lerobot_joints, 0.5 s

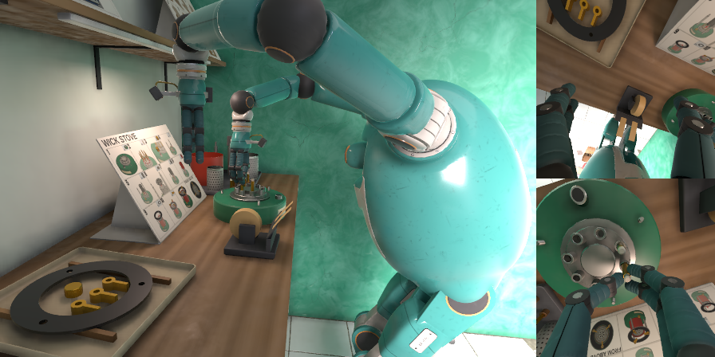R joints 118 45 -93 89 109 -72 -21, 506 -30 124, -4 10 -99, 7 99 10, 0, tips 0 -10 145, 12 10 148, -12 6 146. L joints 128 80 -94 96 -67 91 -19, 501 287 263, 1 0 -100, 50 -87 1, 126, tips 0 75 145, 12 -74 147, -12 -74 147. Torso joints 434. Base. Camera 148 945 386, 26 -94 -24, -96 -27 4
{"right_j1.pos": 118.1, "right_j2.pos": 44.7, "right_j3.pos": -93.2, "right_j4.pos": 89.2, "right_j5.pos": 109.4, "right_j6.pos": -71.8, "right_j7.pos": -21.1, "right_grip.pos": 0, "right_thumb_x.pos": 0.0, "right_thumb_y.pos": -9.5, "right_thumb_z.pos": 145.5, "right_index_x.pos": 11.5, "right_index_y.pos": 10.2, "right_index_z.pos": 147.7, "right_middle_x.pos": -11.5, "right_middle_y.pos": 5.8, "right_middle_z.pos": 145.6, "left_j1.pos": 128.0, "left_j2.pos": 79.8, "left_j3.pos": -94.1, "left_j4.pos": 95.6, "left_j5.pos": -67.3, "left_j6.pos": 91.2, "left_j7.pos": -19.1, "left_grip.pos": 100, "left_thumb_x.pos": 0.0, "left_thumb_y.pos": 75.1, "left_thumb_z.pos": 145.4, "left_index_x.pos": 11.5, "left_index_y.pos": -74.0, "left_index_z.pos": 146.6, "left_middle_x.pos": -11.5, "left_middle_y.pos": -74.0, "left_middle_z.pos": 146.6, "t1.pos": 434.2, "forward.pos": 0.0, "left.pos": 0.0, "turn_left.pos": 0.0}

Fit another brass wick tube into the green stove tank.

{"right_j1.pos": 117.7, "right_j2.pos": 44.5, "right_j3.pos": -93.3, "right_j4.pos": 89.2, "right_j5.pos": 109.1, "right_j6.pos": -71.5, "right_j7.pos": -21.0, "right_grip.pos": 0, "right_thumb_x.pos": 0.0, "right_thumb_y.pos": -8.5, "right_thumb_z.pos": 145.4, "right_index_x.pos": 11.5, "right_index_y.pos": 8.1, "right_index_z.pos": 146.7, "right_middle_x.pos": -11.5, "right_middle_y.pos": 5.7, "right_middle_z.pos": 145.6, "left_j1.pos": 128.0, "left_j2.pos": 79.7, "left_j3.pos": -94.1, "left_j4.pos": 95.6, "left_j5.pos": -67.3, "left_j6.pos": 91.2, "left_j7.pos": -19.1, "left_grip.pos": 100, "left_thumb_x.pos": 0.0, "left_thumb_y.pos": 75.1, "left_thumb_z.pos": 145.4, "left_index_x.pos": 11.5, "left_index_y.pos": -74.0, "left_index_z.pos": 146.6, "left_middle_x.pos": -11.5, "left_middle_y.pos": -74.0, "left_middle_z.pos": 146.6, "t1.pos": 434.2, "forward.pos": 0.0, "left.pos": 0.0, "turn_left.pos": 0.0}
